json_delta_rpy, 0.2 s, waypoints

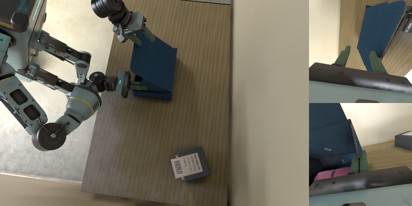R 579 -193 114, 100 1 3, 1 -100 1, 2. L 569 -66 272, 55 1 -84, -84 0 -55, 54. Base. Camera 667 -548 986, -4 31 -95, 99 13 0

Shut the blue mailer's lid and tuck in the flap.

{"right": {"position": {"x": 0.0, "y": 0.1, "z": 0.6}, "rotation": {"roll": 0.0, "pitch": -0.6, "yaw": -0.1}, "grip": 0.00}, "left": {"position": {"x": -0.6, "y": 0.3, "z": -0.8}, "rotation": {"roll": -0.2, "pitch": -0.1, "yaw": 0.0}}, "base": {"forward": 0.1, "left": 0.0, "turn_left": 0.0}}
